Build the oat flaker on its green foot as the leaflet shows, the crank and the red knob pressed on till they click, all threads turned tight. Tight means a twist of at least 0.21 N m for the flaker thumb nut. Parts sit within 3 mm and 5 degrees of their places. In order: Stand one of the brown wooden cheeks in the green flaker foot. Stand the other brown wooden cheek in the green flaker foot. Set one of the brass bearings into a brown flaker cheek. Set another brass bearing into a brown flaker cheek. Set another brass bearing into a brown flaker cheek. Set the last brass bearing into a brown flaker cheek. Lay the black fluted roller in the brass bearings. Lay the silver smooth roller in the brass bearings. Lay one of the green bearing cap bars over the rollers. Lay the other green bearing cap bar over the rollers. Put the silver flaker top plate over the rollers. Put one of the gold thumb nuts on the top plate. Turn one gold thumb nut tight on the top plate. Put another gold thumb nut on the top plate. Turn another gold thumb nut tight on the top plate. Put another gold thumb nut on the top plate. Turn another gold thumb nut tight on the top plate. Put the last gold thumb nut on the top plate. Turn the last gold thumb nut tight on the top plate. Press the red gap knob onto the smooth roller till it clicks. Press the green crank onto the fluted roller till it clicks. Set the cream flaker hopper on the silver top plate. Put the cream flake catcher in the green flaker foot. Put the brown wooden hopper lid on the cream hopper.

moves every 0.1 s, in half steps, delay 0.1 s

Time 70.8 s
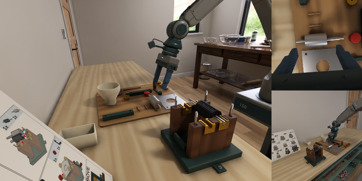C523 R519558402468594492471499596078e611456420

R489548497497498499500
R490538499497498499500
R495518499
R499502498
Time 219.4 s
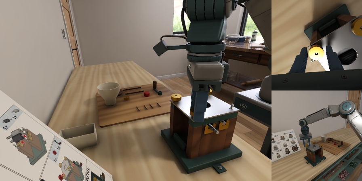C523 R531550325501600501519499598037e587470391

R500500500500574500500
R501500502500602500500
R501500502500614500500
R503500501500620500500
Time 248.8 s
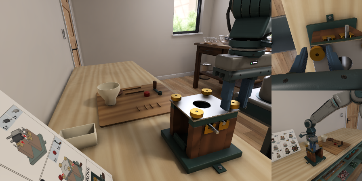C523 R556549332501600501409501458037e619452382

R501500502500380500500
R501500502499380498500
R501500502500378500500
R498500501500378500500e485504518
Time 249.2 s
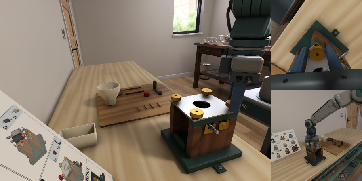C523 R557549332501600500474501403037e617452384

R500500500500380500500
R499500503502380499500
R501500502502380499500
R500500500500380500500
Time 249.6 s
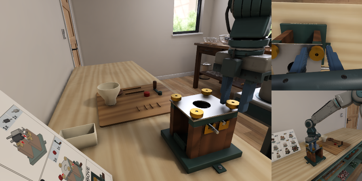C523 R557549333501600501558500419037e614453388

R498500501500380500500
R499500503500378500500
R498500501500378500500e479506524
R498500501500380500500
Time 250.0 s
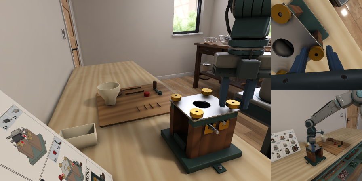C523 R556549333501600500600499493037e611453392

R498500501500380500500
R499500498500380500500
R499500498500380500500
R500500500500382500500
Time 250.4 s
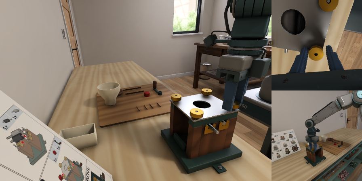C523 R556549333501600500570499572037e607455396

R500500500500390500500e473516528
R500500500500406500500
R500500500500444500500
R500500500500478500500
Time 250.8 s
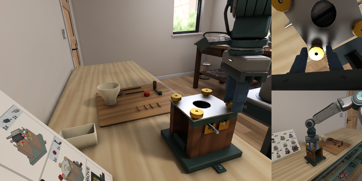C523 R556549333501600500504500600037e602458401

hold
hold
R500500500
hold
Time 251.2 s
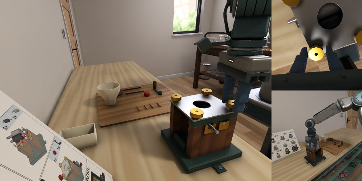C523 R556549333501600500499500600037e602458401

R500500500500522500463
R500500500500558500500
R501498502502590499500
R504498502502608499500
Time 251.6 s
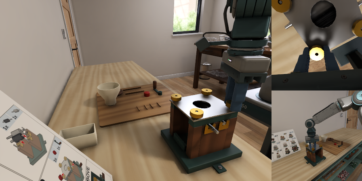C523 R556549333501600500535499594027e605457398

R504498502500618500500
R504498502500620500500
R504498502500620500500
R504498502500620500500
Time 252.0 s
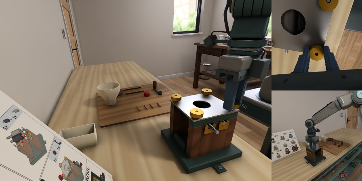C523 R556549333501600500594499534027e610454393

R504498502500622500500
R503498501500622500500
R503498501500620500500
R503498501500620500500
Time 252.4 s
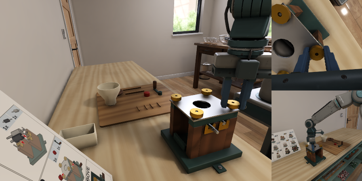C523 R556549333501600500586500450027e614453389

R503498501500620500500
R503498501500622500500
R503498501500622500500
R503498501500620500500e506498491
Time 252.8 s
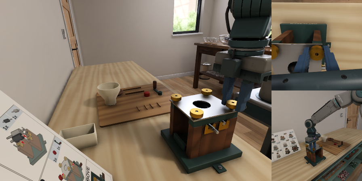C523 R556549332501600501516500401027e616452385

R503498501500620500500
R503498501500620500500
R503498501500620500500
R502498499500622500500
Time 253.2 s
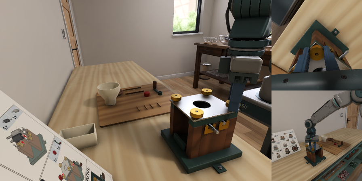C523 R556549332501600501435501424027e618452383

R500498500500622500500
R500498500500620500500
R501498502500620500500
R501498502500620500500
